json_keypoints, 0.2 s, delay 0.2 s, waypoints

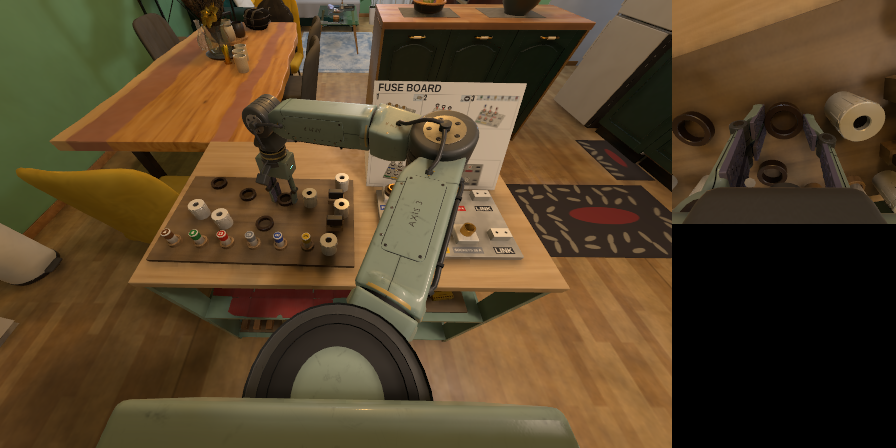R 706 162 37, 0 0 -100, -29 -96 0, 48. Base. Head 1 53. Camera 230 1 537, 60 1 -80, 1 -100 0
{"arm": {"points": [706.4, 162.2, 157.1, 716.3, 194.5, 37.0, 696.4, 129.4, 37.2]}, "base": [0.0, 0.0, 0.000], "head": [0.014, 0.932]}

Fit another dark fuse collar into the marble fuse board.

{"arm": {"points": [708.6, 121.0, 224.1, 716.9, 149.9, 104.0, 699.4, 91.8, 104.1]}, "base": [0.2, 0.3, 0.000], "head": [0.023, 0.923]}
